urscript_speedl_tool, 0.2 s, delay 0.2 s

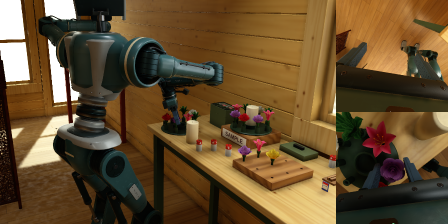R 53 522 1540, 31 95 -3, -3 -2 -100, 52. L -350 299 1867, 0 100 0, 75 0 -67, 110. Base. Camera 595, 0 30 95, 100 -1 0

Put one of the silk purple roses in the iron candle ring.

speedl(in_tool([0.000, 0.000, 0.000, 0.00, 0.00, 0.00]), a=5) # right
rq_move(140) # right
speedl(in_tool([0.000, 0.000, 0.000, 0.00, 0.00, 0.00]), a=5) # left
rq_move(0) # left
set_base([0.000, 0.000, 0.00])
